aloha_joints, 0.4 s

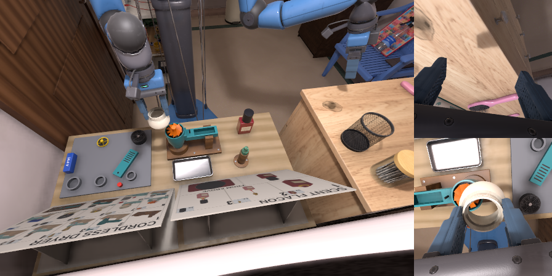R joints -22 8 111 -1 -108 -164, 475 -59 1019, 18 6 -98, 10 -99 -4, 51. L joints 55 11 110 0 -95 -4, 360 619 1045, 24 35 -90, -79 62 3, 94. Torso joints 805. Base. Camera 843 52 1461, -51 6 -86, 11 99 1
[0.966, 0.184, 1.914, 0.001, -1.657, -0.065, 1.00, -0.383, 0.141, 1.940, -0.012, -1.892, -2.865, 0.54, 0.805, 0.000, 0.000, 0.000]

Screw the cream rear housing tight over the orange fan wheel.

[0.966, 0.183, 1.916, 0.001, -1.658, -0.065, 1.00, -0.458, 0.251, 1.665, -0.008, -1.886, -2.876, 0.43, 0.805, 0.000, 0.000, 0.000]
